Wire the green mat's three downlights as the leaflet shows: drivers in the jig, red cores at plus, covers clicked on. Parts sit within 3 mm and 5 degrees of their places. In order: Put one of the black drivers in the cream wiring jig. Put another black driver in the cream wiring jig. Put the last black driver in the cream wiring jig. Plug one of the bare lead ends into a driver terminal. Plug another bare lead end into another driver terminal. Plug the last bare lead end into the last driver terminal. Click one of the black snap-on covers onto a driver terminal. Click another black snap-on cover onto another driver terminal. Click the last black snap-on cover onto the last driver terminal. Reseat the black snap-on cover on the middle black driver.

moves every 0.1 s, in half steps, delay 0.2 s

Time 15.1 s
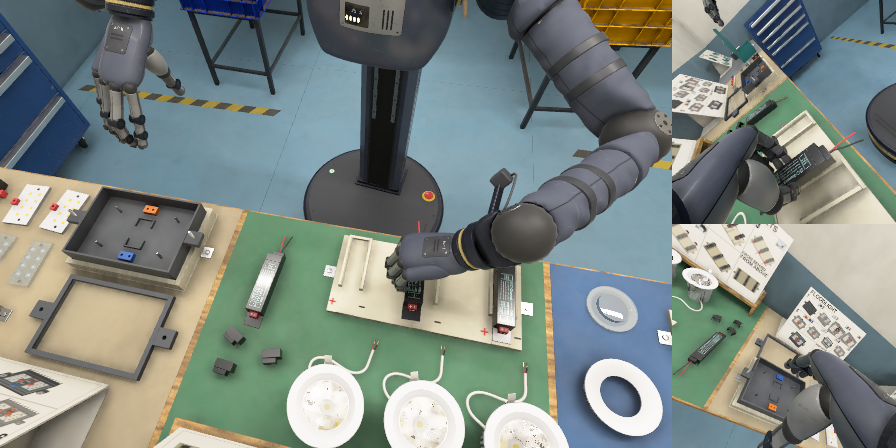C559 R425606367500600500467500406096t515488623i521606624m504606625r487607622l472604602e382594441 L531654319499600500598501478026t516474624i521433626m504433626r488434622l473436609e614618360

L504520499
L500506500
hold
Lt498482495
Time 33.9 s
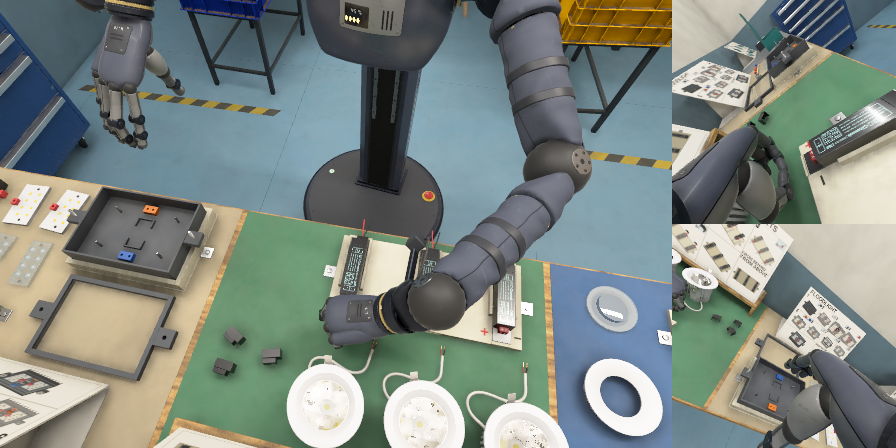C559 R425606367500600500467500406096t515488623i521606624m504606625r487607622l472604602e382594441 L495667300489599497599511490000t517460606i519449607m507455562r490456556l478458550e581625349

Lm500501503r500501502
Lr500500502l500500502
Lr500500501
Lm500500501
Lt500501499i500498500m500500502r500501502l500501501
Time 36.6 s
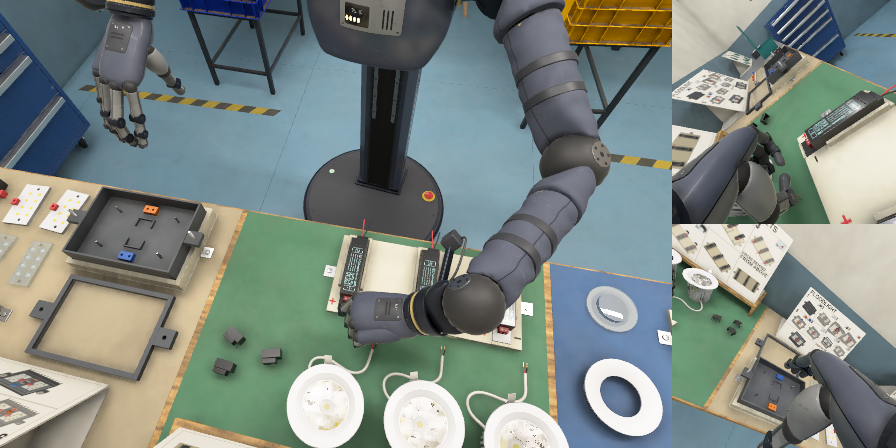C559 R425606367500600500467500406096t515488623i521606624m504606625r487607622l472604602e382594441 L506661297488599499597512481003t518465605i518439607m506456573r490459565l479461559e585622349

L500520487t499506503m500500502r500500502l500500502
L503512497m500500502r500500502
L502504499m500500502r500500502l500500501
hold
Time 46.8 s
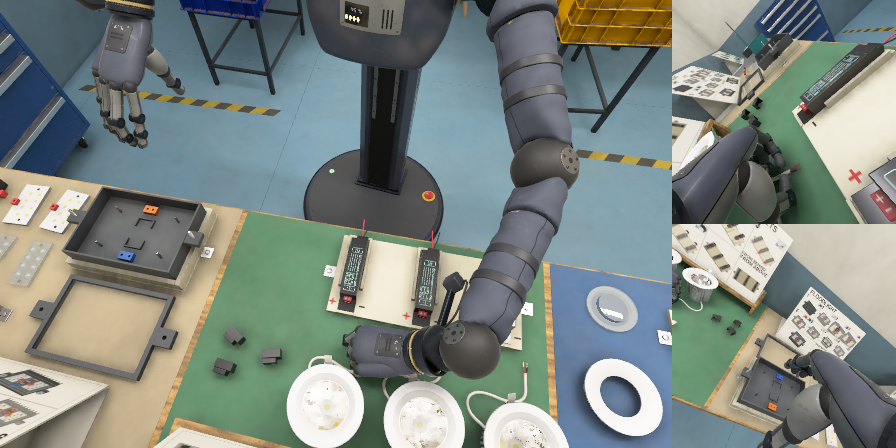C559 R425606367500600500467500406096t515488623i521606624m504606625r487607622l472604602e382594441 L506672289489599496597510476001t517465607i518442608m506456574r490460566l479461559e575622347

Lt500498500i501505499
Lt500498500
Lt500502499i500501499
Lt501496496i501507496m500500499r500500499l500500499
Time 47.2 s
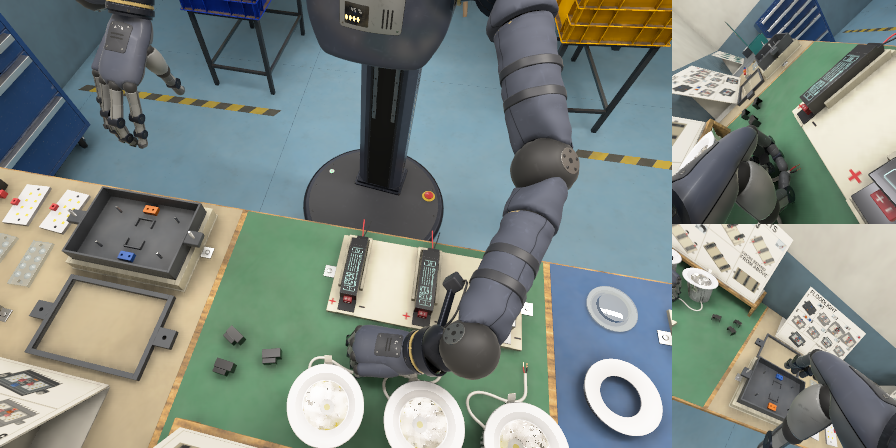C559 R425606367500600500467500406096t515488623i521606624m504606625r487607622l472604602e382594441 L506672289489599496597510476000t517463607i519447608m506456574r490460566l479461559e575622347

Lt501489492i502512492m500500497r500500497l500500497
Lt502484490i503515489
Lm500500497r500500497l501500497
Lt502483490i503516489m500500497r500500497
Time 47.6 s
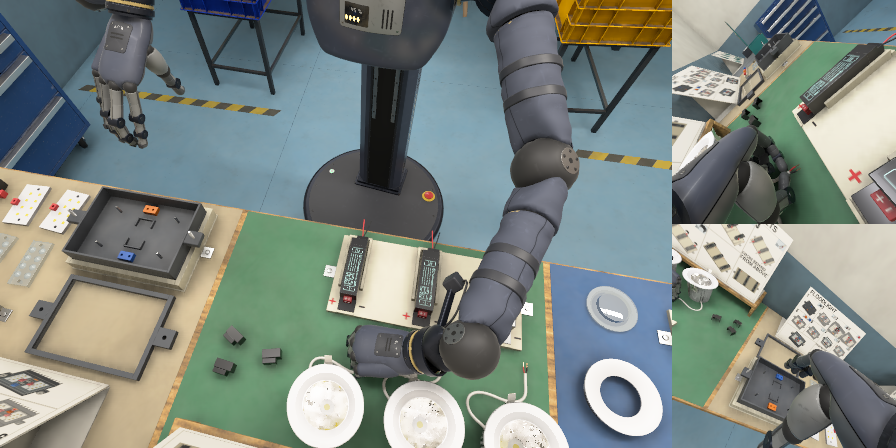C559 R425606367500600500467500406096t515488623i521606624m504606625r487607622l472604602e382594441 L506672289489599496597509476000t518464606i520448608m506456572r490460563l479461557e575622347

Lm500500497l501499498
L500506500m500500497r500500497l500500498
L500498500
L502488499t502482489m500500497r500499497l500500498
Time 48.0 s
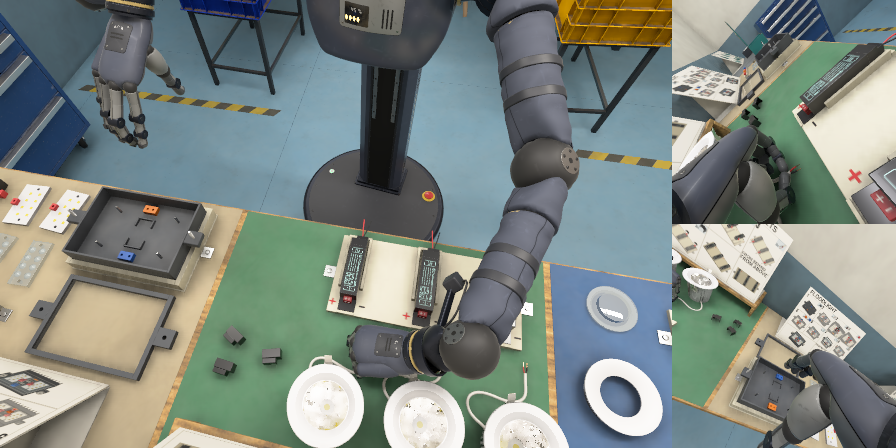C559 R425606367500600500467500406096t515488623i521606624m504606625r487607622l472604602e382594441 L506672289489599496597510476000t518464607i519449608m507456568r490460561l479460555e575622347

L500476500
L499472502m500500497l500499498
L487478514502496499500
L476488524500490500500m500499498r499499499l500499499e522504504
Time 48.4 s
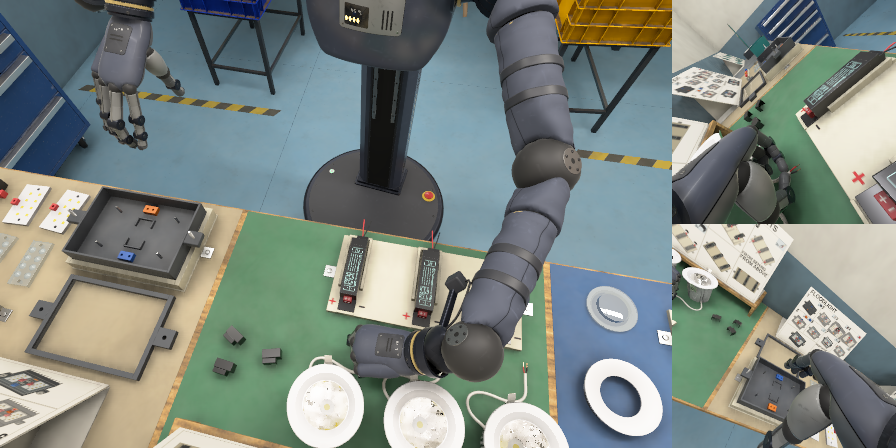C559 R425606367500600500467500406096t515488623i521606624m504606625r487607622l472604602e382594441 L506669289489599498596510476000t518464607i519449608m507456565r490459558l479460552e575621347

L469496530500488500500
L466498535501488502500
L465500537501488502500r500498499l500499500
L466502535500488500500
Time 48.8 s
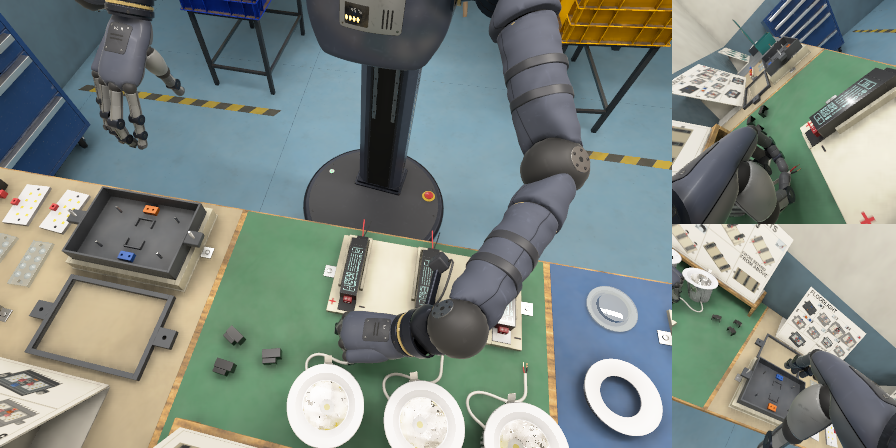C559 R425606367500600500467500406096t515488623i521606624m504606625r487607622l472604602e382594441 L499667295489599498598511484000t518464607i519449608m507455563r490458557l478459551e579623348

L476504530500490500500
L489506526
L498504515
hold
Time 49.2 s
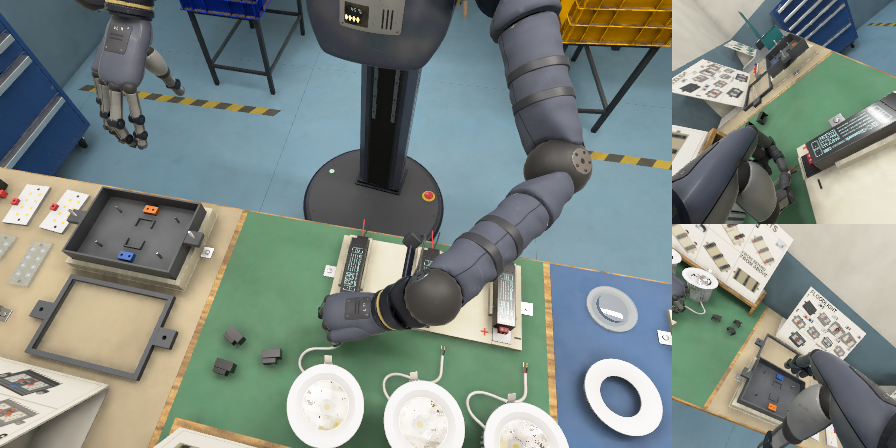C559 R425606367500600500467500406096t515488623i521606624m504606625r487607622l472604602e382594441 L494667301489599497599510491000t518464607i519449608m507455563r490457556l478458551e581625350

hold
hold
L499504502t503480486i504518485
L498506507t503479486
L501504510t503478485i504519484
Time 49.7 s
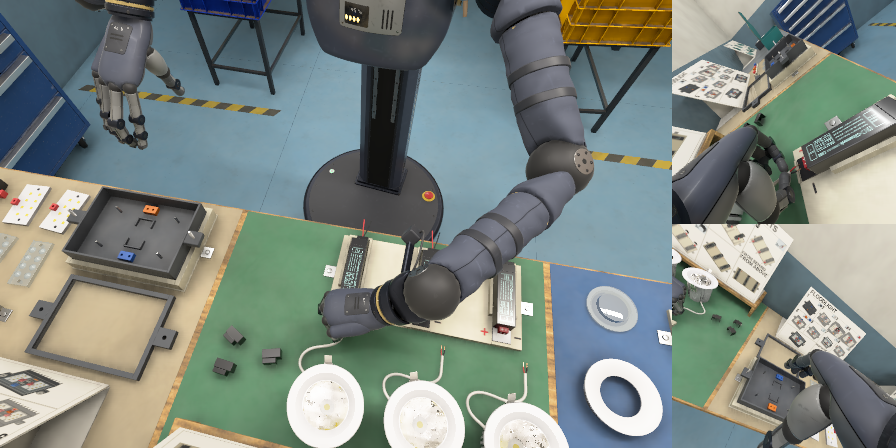C559 R425606367500600500467500406096t515488623i521606624m504606625r487607622l472604602e382594441 L494668303489599497599510491000t518464607i519449608m507455563r490457556l478458551e583626350

L503502510
hold
L499500504
L500500508
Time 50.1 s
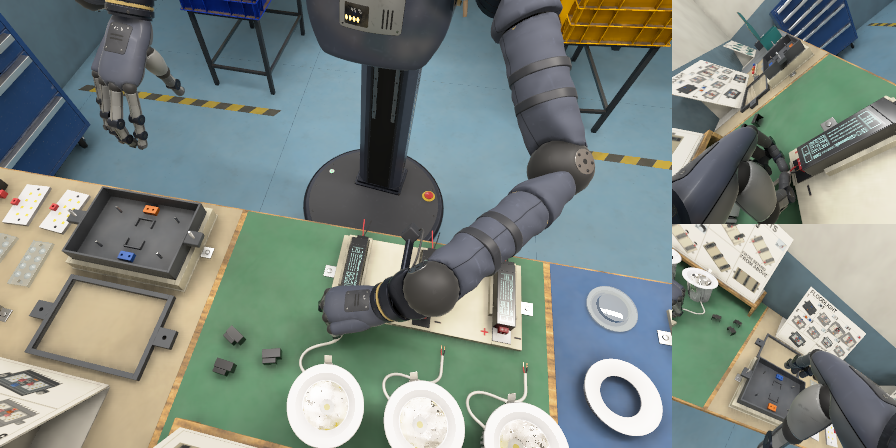C559 R425606367500600500467500406096t515488623i521606624m504606625r487607622l472604602e382594441 L494669304489599497599511491000t517463607i519449609m507455563r490457556l478458551e584626351

L501500512
L502500514
L503500518500500500500
L502500520
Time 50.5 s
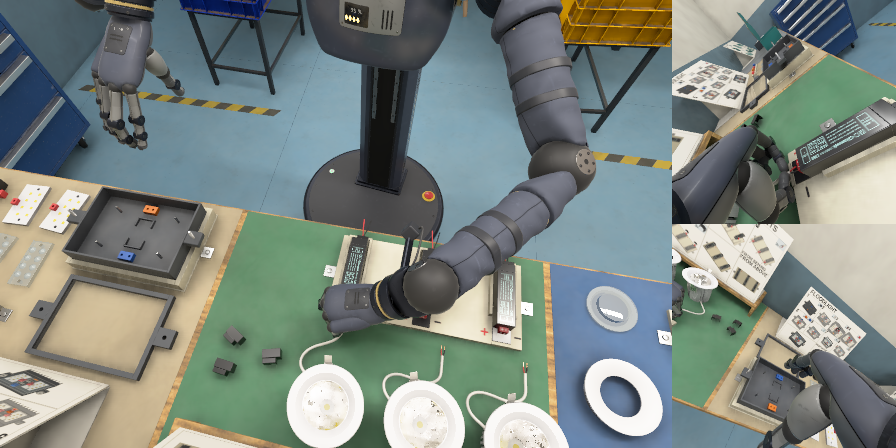C559 R425606366500600500467500406096t515488623i521606624m504606625r487607622l472604602e382594441 L494669305489599497599511491000t517463607i519449609m507455563r490457556l478458551e584627351

L502502520
L502502522
L504502522
hold
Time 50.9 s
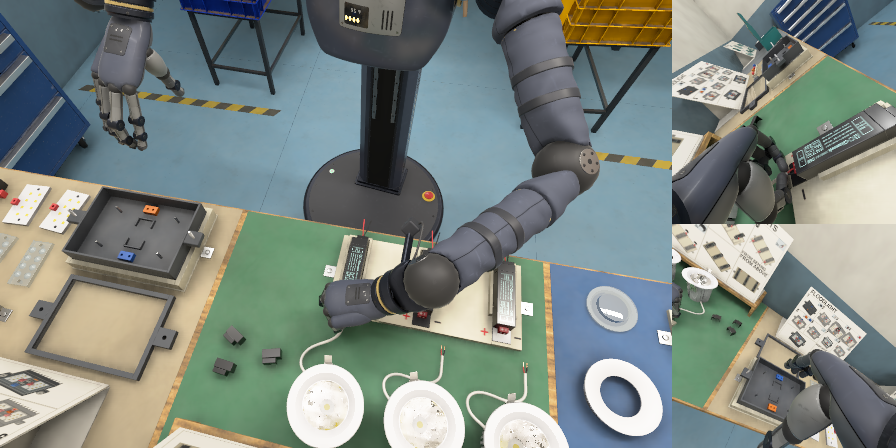C559 R425606366500600500467500406096t515488623i521606624m504606625r487607622l472604602e382594441 L495668307489599496599511491000t513462606i519448609m507455563r490457556l478458551e586627352

hold
hold
hold
L501500504t507484490i503516487
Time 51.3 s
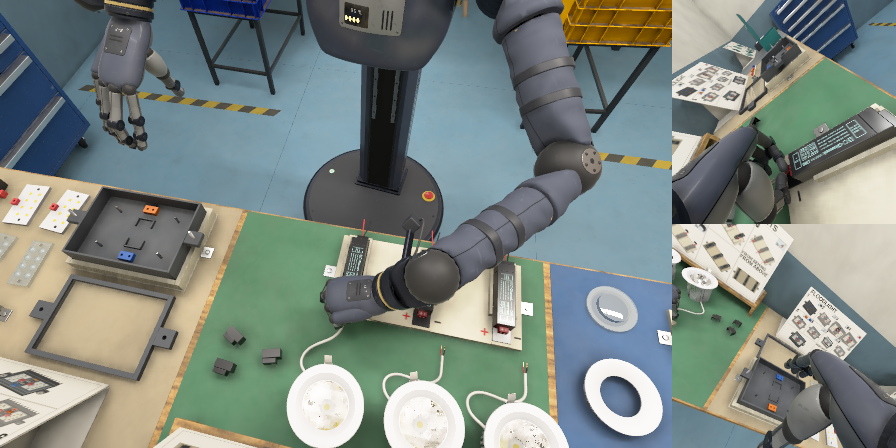C559 R425606366500600500467500406096t515488623i521606624m504606625r487607622l472604602e382594441 L495668308489599496599511491000t513462606i519448609m507455563r490457556l478458551e587627352

L499500498t503494497i501506496
Lt500501500i500499500
Lt500502500i500498500
L499500498t500504500i500496500
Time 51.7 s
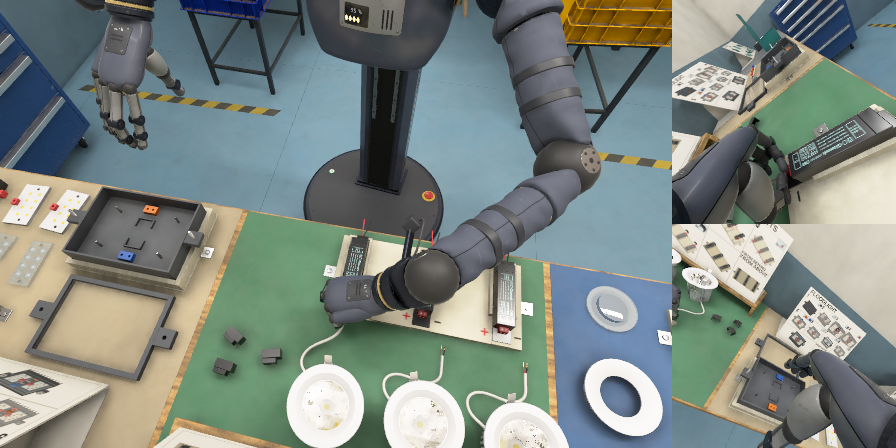C559 R425606367500600500467500406096t515488623i521606624m504606625r487607622l472604602e382594441 L495669308489599497599511491000t513462606i519449609m507455563r490457556l478458551e587627352

L499496498t499505500i499495500
L502474501t502505500i499492500m500501505r500502503l501502502
L510454507t504501500i499494499m500501506r500501503l500501503e519476492
L540458524m500500506r500502506l500502505
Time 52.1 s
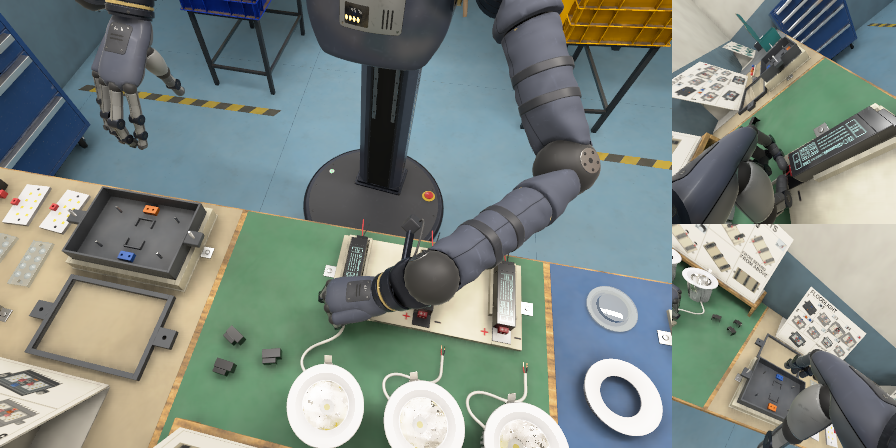C559 R425606367500600500467500406096t515488623i521606624m504606625r487607622l472604602e382594441 L495668308489599497599511491001t513466606i519445609m507455563r490457556l478458551e586627352

L571474537m500500506r500501504l500500504
L594492522t501500500m500501505
L603502495t501500500r500500502l501500502
L598506465r500500502
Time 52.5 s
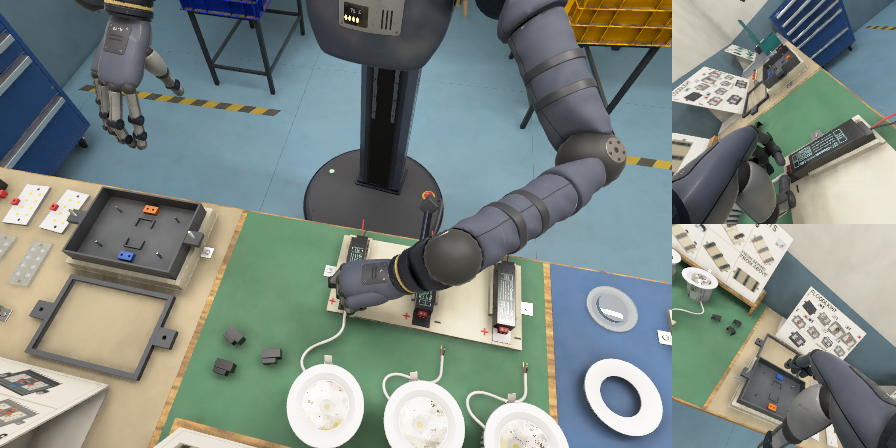C559 R425606367500600500467500406096t515488623i521606624m504606625r487607622l472604602e382594441 L504660312489599496599510491005t516467606i518439608m507456570r490459562l478460556e597623354

L587508443502498499500r500500502l500500502
L571508423r500500502l500500501
L558506412
L542512415l501501501
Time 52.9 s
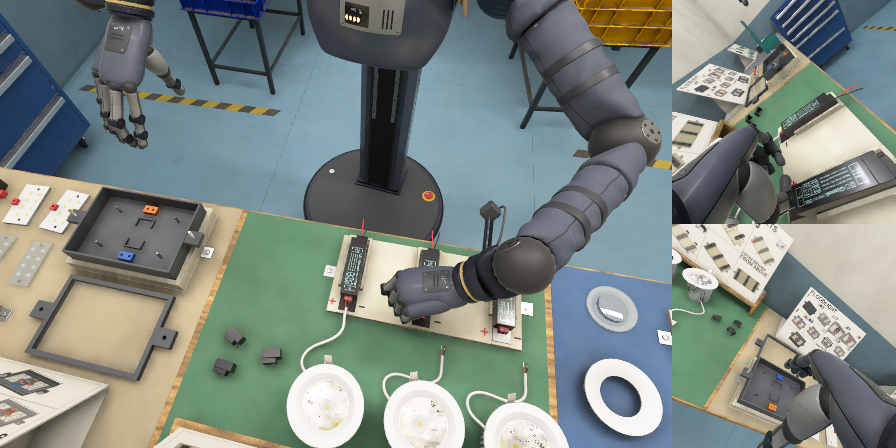C559 R425606367500600500467500406096t515488623i521606624m504606625r487607622l472604602e382594441 L525661306489599496599511492005t517467606i518439608m507457573r490459564l478460558e609621359

L528520425500500500500r500501501
L514526454m500499501
L505526482
L503518497
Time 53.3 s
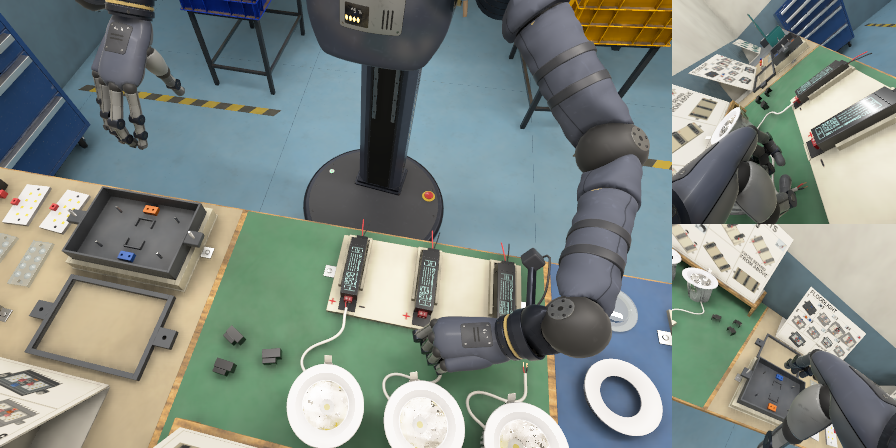C559 R425606367500600500467500406096t515488623i521606624m504606625r487607622l472604602e382594441 L535664288488599497599512492004t517467606i518439608m507457574r490460566l479461560e600620353

hold
hold
hold
L500510500
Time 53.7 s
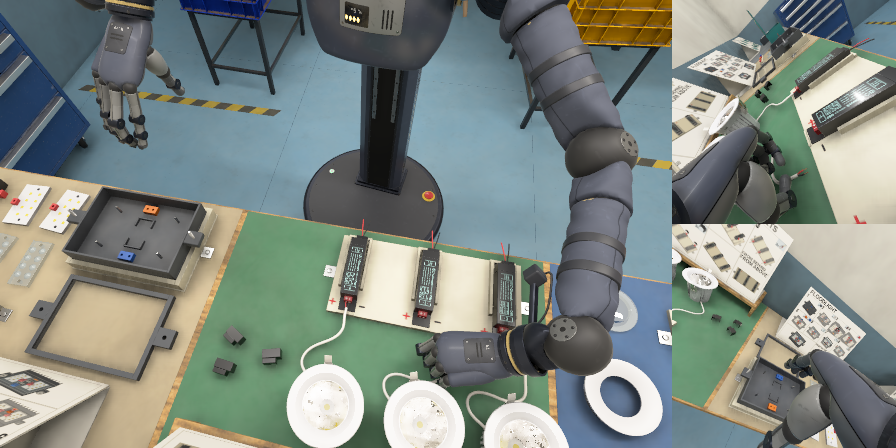C559 R425606367500600500467500406096t515488623i521606624m504606625r487607622l472604602e382594441 L536668285488599497599511492005t517467606i518439608m507456574r490460566l479461560e597621353

L500520500
L498520501
L500516500
L500514500
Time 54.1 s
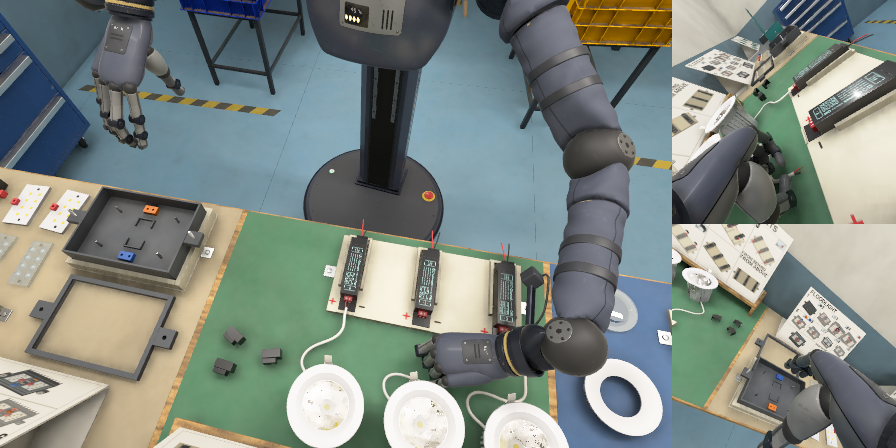C559 R425606367500600500467500406096t515488623i521606624m504606625r487607622l472604602e382594441 L536671285488599497599511492005t517467606i518439608m507456574r490460566l479461560e597622353

L500512500
L500508500500502500500
Le501494498
Lt500500501
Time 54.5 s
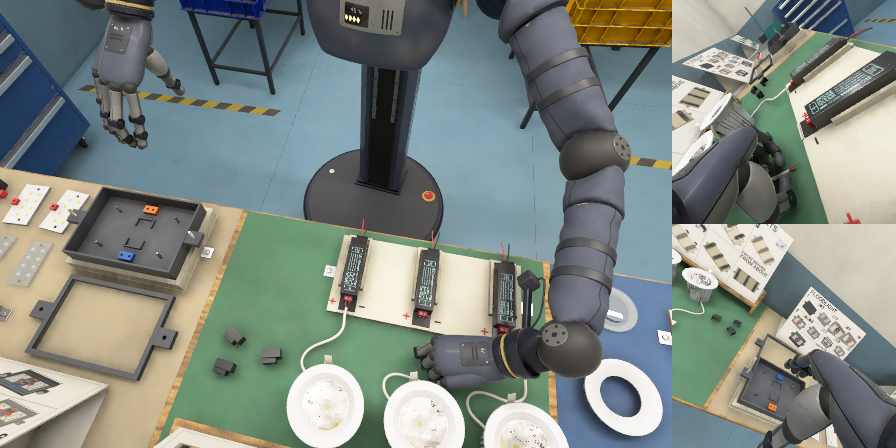C559 R425606367500600500467500406096t515488623i521606624m504606625r487607622l472604602e382594441 L536673285488599497599511491005t517467606i518439608m507456574r490460566l479461560e596623353

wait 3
L498504501
hold
hold
L498506501t500501502
hold
hold
Lt500496501i500505500
Lt500496500
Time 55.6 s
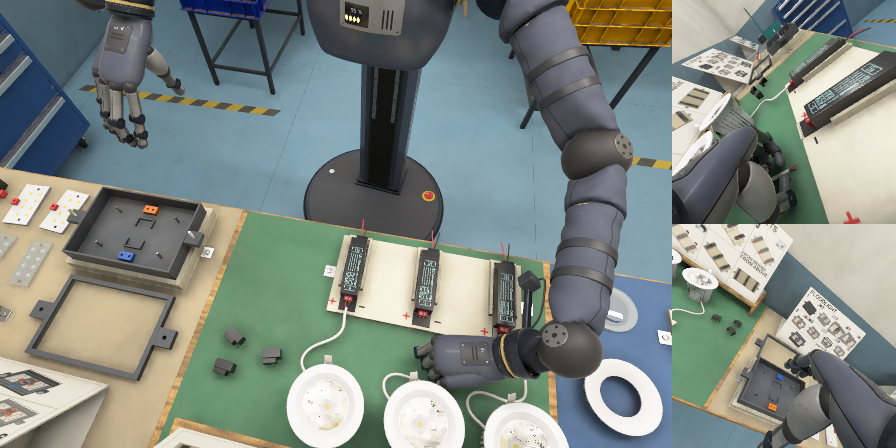C559 R425606367500600500467500406096t515488623i521606624m504606625r487607622l472604602e382594441 L536673285488599497599511491005t517467606i518439608m507456574r490460566l479461560e596622353

Li500505500
Li501505500
L498506501i501505500
Lt500502501i500503500
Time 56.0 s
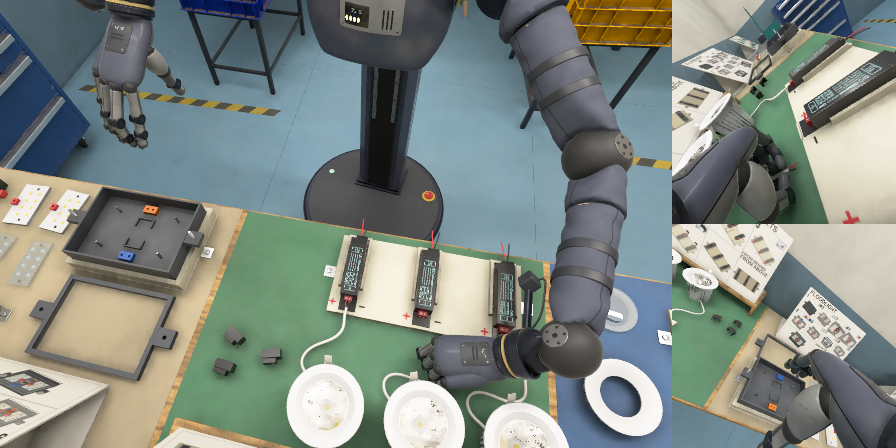C559 R425606367500600500467500406096t515488623i521606624m504606625r487607622l472604602e382594441 L536673285488599497599511491000t517464606i519444608m507456574r490460566l479461560e596622353

Lt501498499i501504498m500500499r500499499l500500499
Lm500500498r500499498l500499498
Lt501497499m500500497
Lt500497499i500504498r500500498l500500498
hold
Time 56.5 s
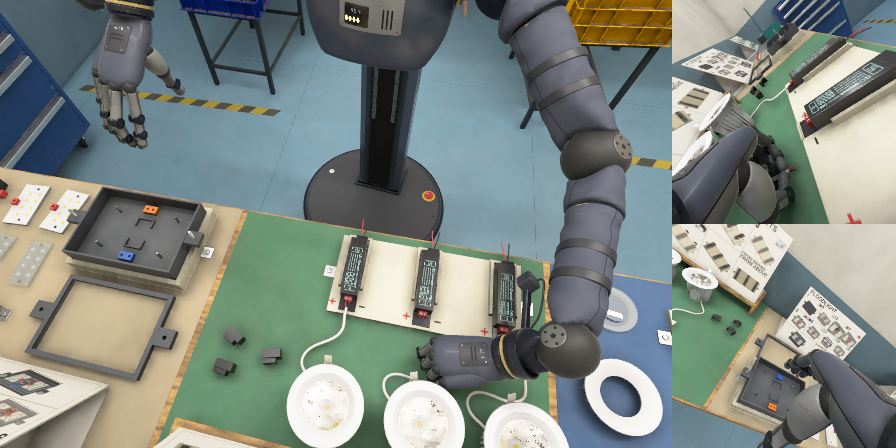C559 R425606367500600500467500406096t515488623i521606624m504606625r487607622l472604602e382594441 L535673285488599497599511491000t518463605i520447607m507456573r490459565l479461558e596622352

Lt501496499i501505498m500500498r500500498l500500498
Lt501495498i501505497m500500498
hold
Lt501493497i501507496m500500498r500499498l501499499
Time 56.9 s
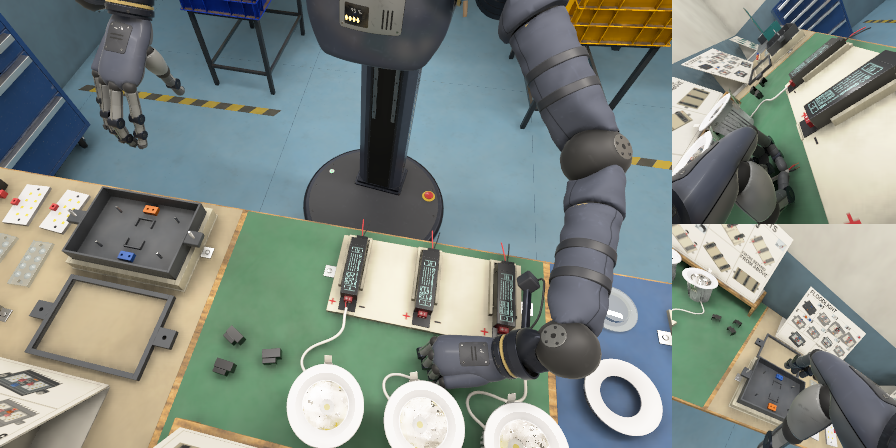C559 R425606367500600500467500406096t515488623i521606624m504606625r487607622l472604602e382594441 L535673285488599497599511491000t517463605i519447608m507456571r490460563l478461557e596622353

L500500500
L500488500
L501478502t501491496i501509495m500500499l500500499
L501472502
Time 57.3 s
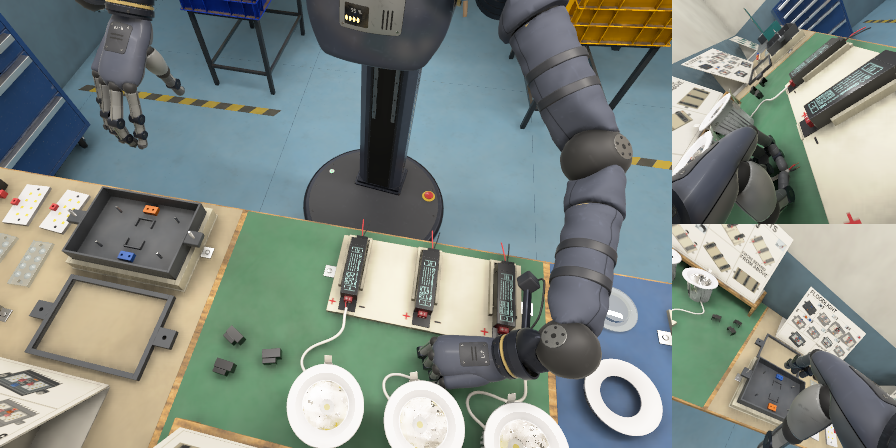C559 R425606367500600500467500406096t515488623i521606624m504606625r487607622l472604602e382594441 L535673285489599497599511491000t518463606i520447608m507456568r490459561l479459555e596622353

L492476509t501490495i501511494m500500499r500500498l500500499
L478484519t501489494i501511493m500500499
L468494526t502488493i502512492m500500498l500500499
L463498532
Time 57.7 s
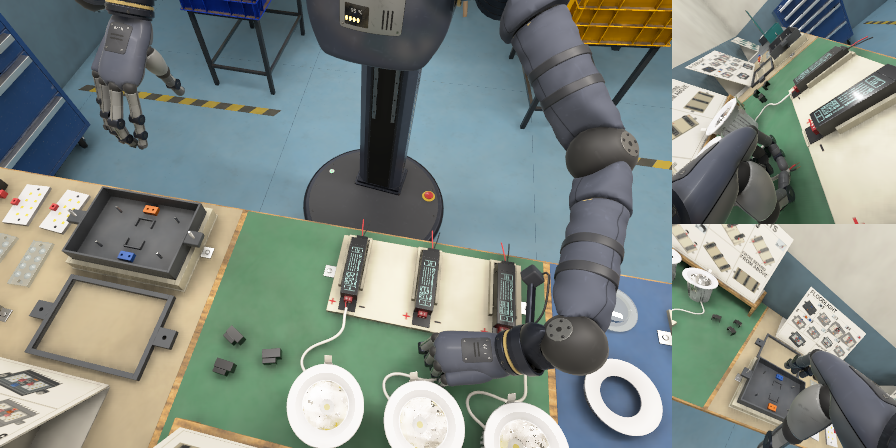C559 R425606367500600500467500406096t515488623i521606624m504606625r487607622l472604602e382594441 L535668286488599497599511491000t518462606i520448608m507456567r490459560l479459554e598621353

L470500532t502486492i502513491r499499499
L483506528
L495506518t502485491i503514490m500500499l500499499
L498502509
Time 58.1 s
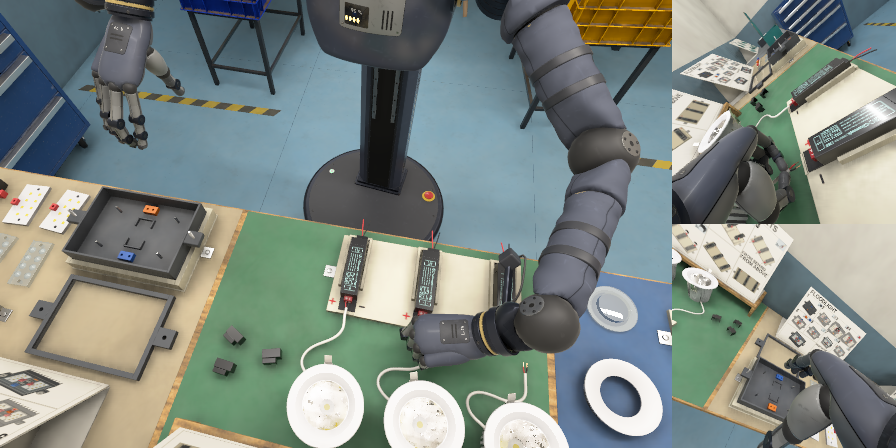C559 R425606367500600500467500406096t515488623i521606624m504606625r487607622l472604602e382594441 L528668293489599497599511491000t517463606i519448609m507456566r490458559l478459553e600623354

Lt502484490i503515489m500499499r500499499
hold
L500500500t502483489i503516488m500499499r500499498l500500499
L502502501t503482489i504517487r500500499
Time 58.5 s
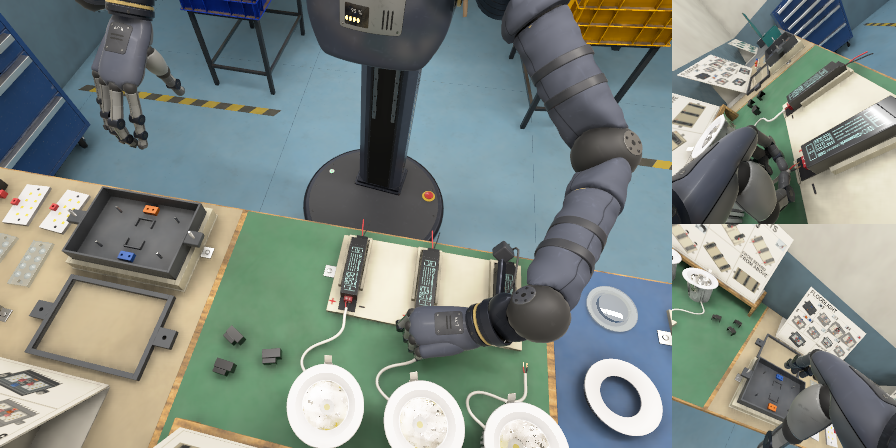C559 R425606367500600500467500406096t515488623i521606624m504606625r487607622l472604602e382594441 L527668295489599497599511491000t517463606i519448609m507456565r490458558l478458552e601623355

L504504505
L504504507t503481488i504518486l501500500
L505500509t503481487
L502498508t503480487i504519485
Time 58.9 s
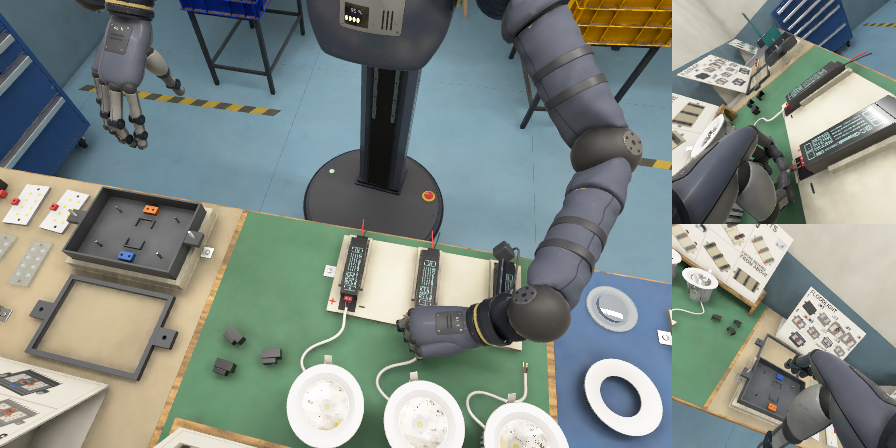C559 R425606367500600500467500406096t515488623i521606624m504606625r487607622l472604602e382594441 L527669296488599497599511491000t517463606i519448609m507455564r490457557l478458552e602624356

L501500504
L499502504t503479486m500500499
L496502509
L498502513
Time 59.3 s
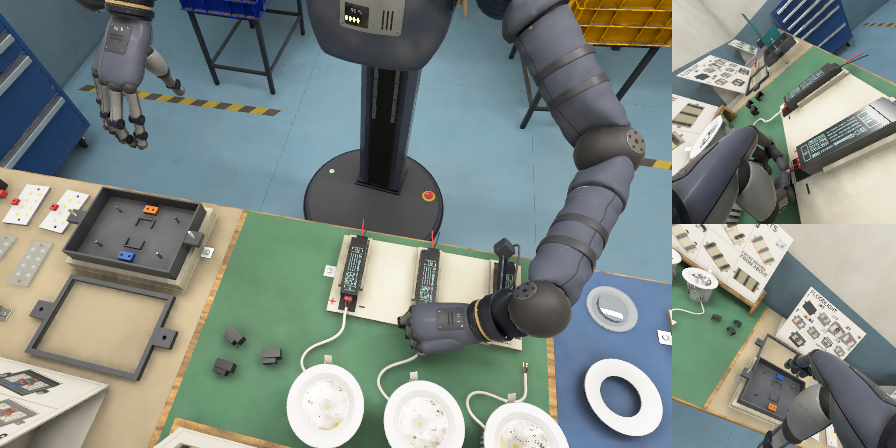C559 R425606367500600500467500406096t515488623i521606624m504606625r487607622l472604602e382594441 L528669297488599497599511491000t517462606i519448609m507455564r490457557l478458552e603624356

L501502516i505520484r500500499l500500499
L501502518
L502502522
L505502524
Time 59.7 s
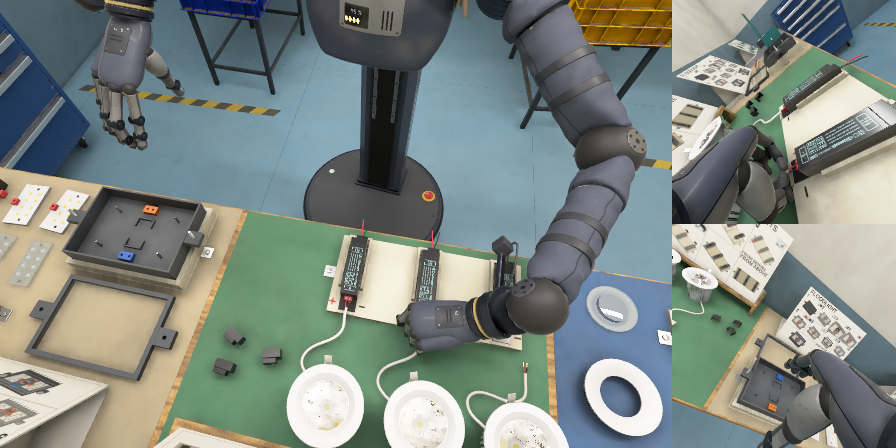C559 R425606366500600500467500406096t515488623i521606624m504606625r487607622l472604602e382594441 L528669298488599497599511492000t515462606i519447609m507455563r490457556l478458551e604624357

L505502524
L502502520
hold
hold
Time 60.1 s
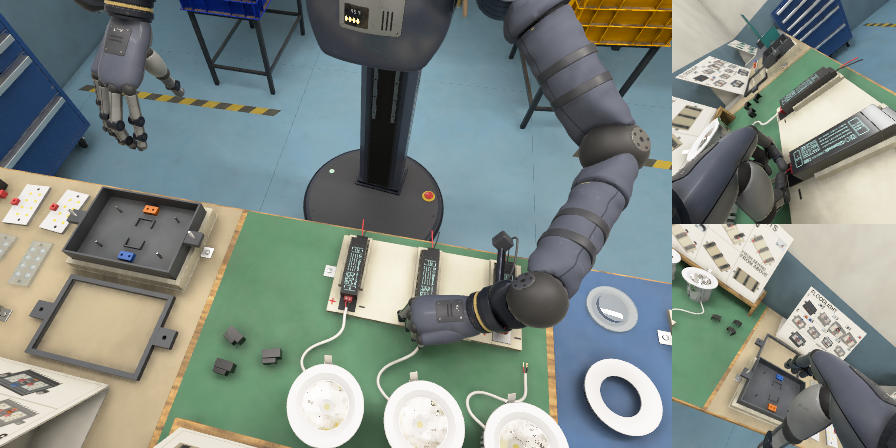C559 R425606366500600500467500406096t515488623i521606624m504606625r487607622l472604602e382594441 L528669300488599497599511492000t513461606i519447610m507455563r490457556l478458551e606624358

L500502506t507485491i504516488
L500500500t502495497i501506496
L500500500t500501500i500499500
Lt500502500i500498500
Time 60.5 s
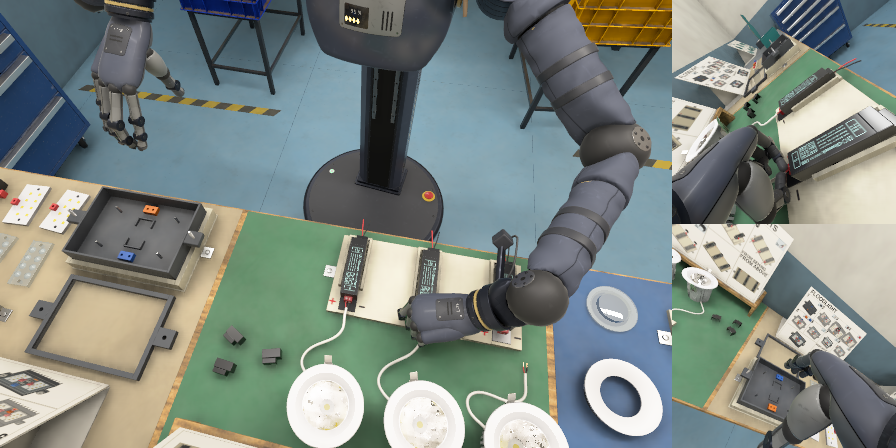C559 R425606366500600500467500406096t515488623i521606624m504606625r487607622l472604602e382594441 L528669300488599497599511491000t513461606i519447610m507455563r490457556l478458551e606624358

Lt500504500i500496500
L502496499t500505500i499495500
L502476501t502505500i499493499m500501505r500500503l500501504e510484497
L510454505t503502501m500502507r500501504l500501503
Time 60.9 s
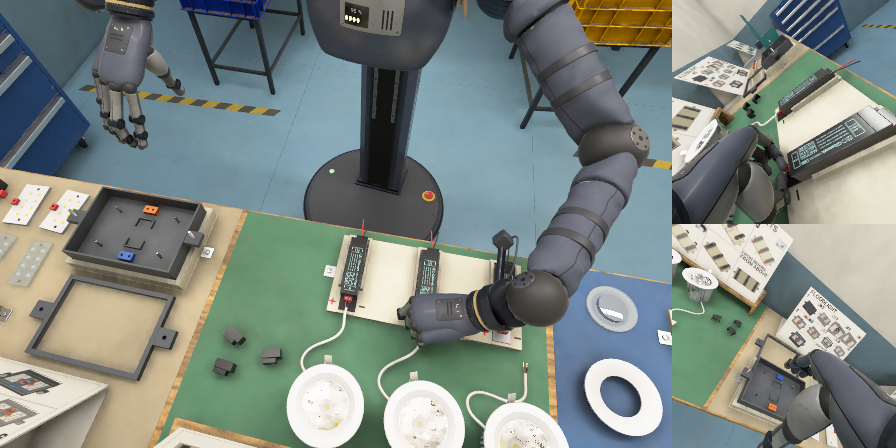C559 R425606367500600500467500406096t515488623i521606624m504606625r487607622l472604602e382594441 L528669301488599497599511491000t513463606i519445610m507455563r490457556l478458551e606624358

L540458524t504501501i500497499m500502507r500502507l501502506
L571474537t503500500i500500499m499500506r500501504l500501503
L592490523m499500504r500499503l500500503
L601502495r500500502l500500502
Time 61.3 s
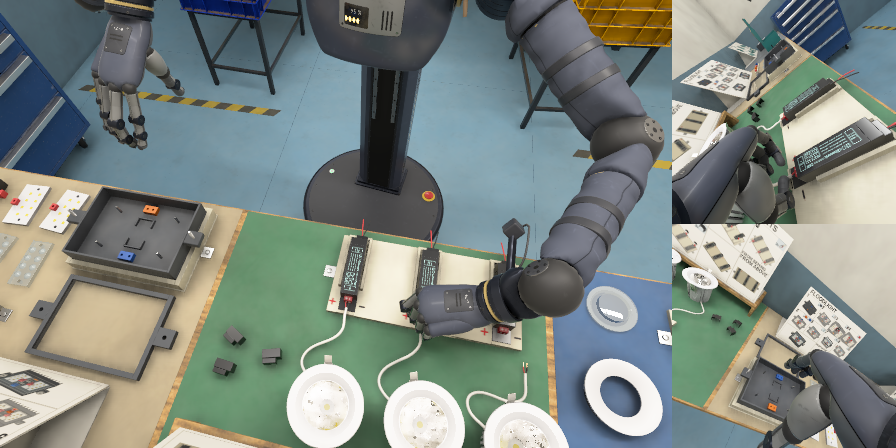C559 R425606367500600500467500406096t515488623i521606624m504606625r487607622l472604602e382594441 L532662303489599497599511491005t516467607i518438608m507457569r490459560l478460555e611620360

L596508465m500500502r500500502
L587508441
L571506423r500500502l501500501
L556506413r500501501
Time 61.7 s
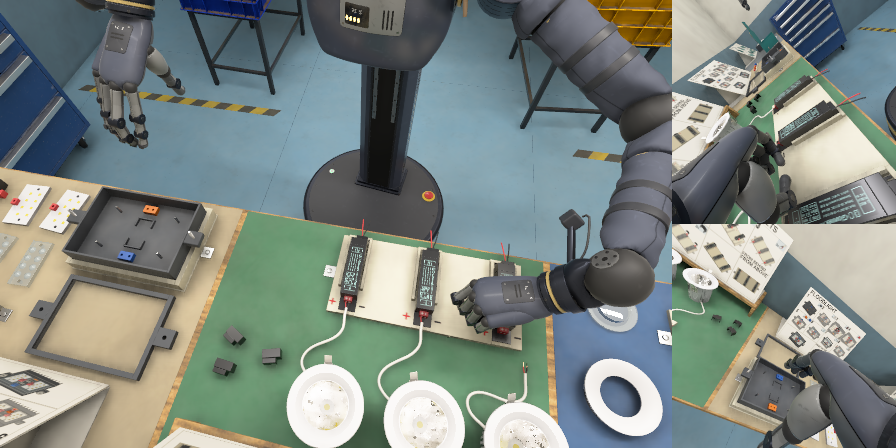C559 R425606367500600500467500406096t515488623i521606624m504606625r487607622l472604602e382594441 L556662301488599497599512491004t517467606i518439608m506457574r490459564l478461558e620617365

L538512418r500501501
L525518428
L515522452
L506526477499502496500
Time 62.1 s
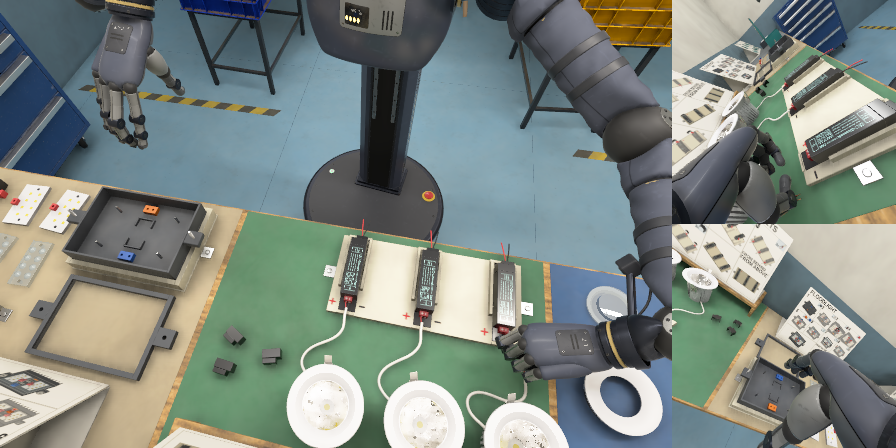C559 R425606367500600500467500406096t515488623i521606624m504606625r487607622l472604602e382594441 L566663285487599497599512491004t517467606i518439608m506457574r490460566l479461559e610617357

L502522493
hold
hold
hold
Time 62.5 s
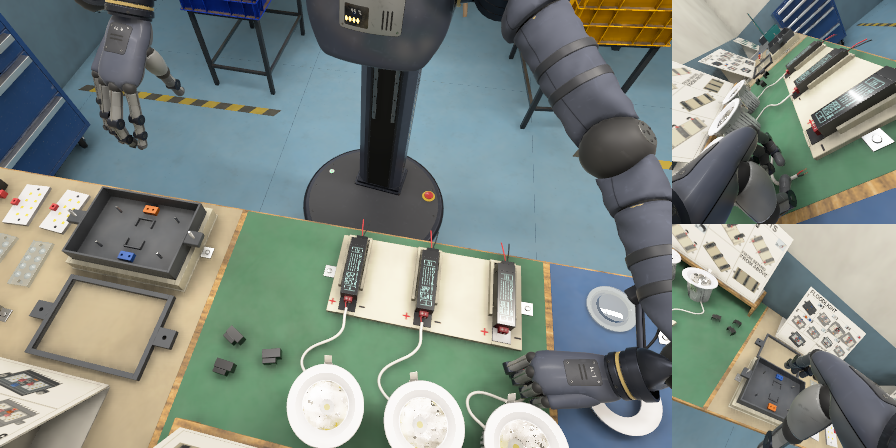C559 R425606367500600500467500406096t515488623i521606624m504606625r487607622l472604602e382594441 L569668278488599497599511490004t517467606i518439608m506457574r490460566l479461559e599615351

L500510500500498500500
L500520500500496500500
L500520500
L499516498
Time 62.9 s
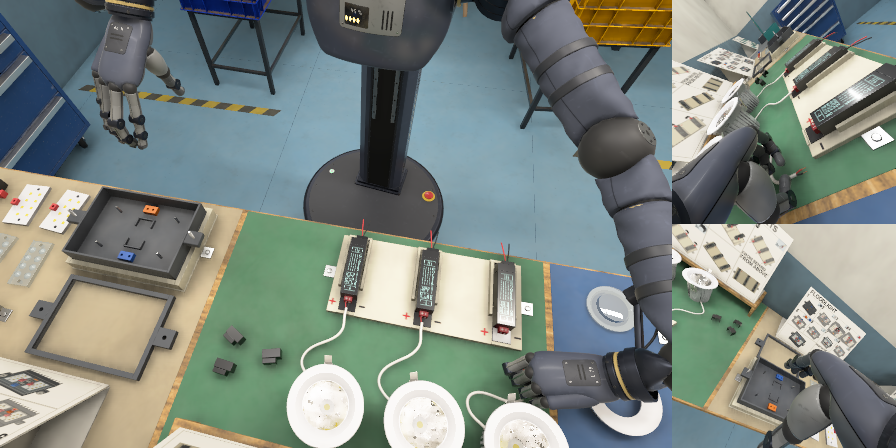C559 R425606367500600500467500406096t515488623i521606624m504606625r487607622l472604602e382594441 L569669278489599497599511491004t517467606i518439608m506457574r490460566l479461559e599615351

L500514500
L498512501
hold
L498508501t501500502
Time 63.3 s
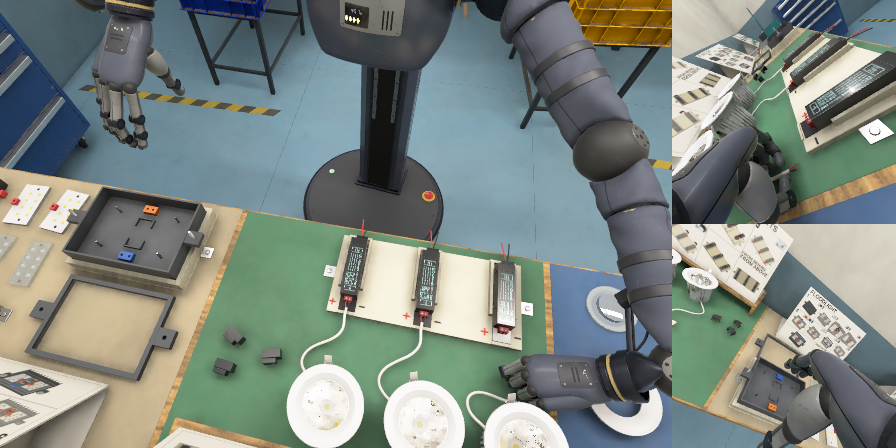C559 R425606367500600500467500406096t515488623i521606624m504606625r487607622l472604602e382594441 L569673278489599497599511492004t517467606i518439608m506457574r490460566l479461559e597616351

hold
Lt501501502
Lt500497502i500504500
Lt500496501i500505500
Li500505500
Li501505500
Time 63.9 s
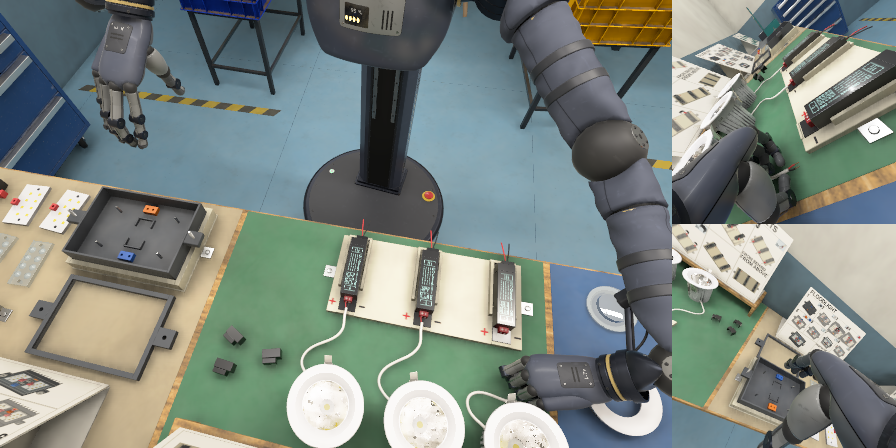C559 R425606367500600500467500406096t515488623i521606624m504606625r487607622l472604602e382594441 L569673278489599496599511492003t517466605i518440608m506457574r490460566l479461559e597616350

Li501505500
L498508501i501505500
Lt500498501
Lt501499499i500503498
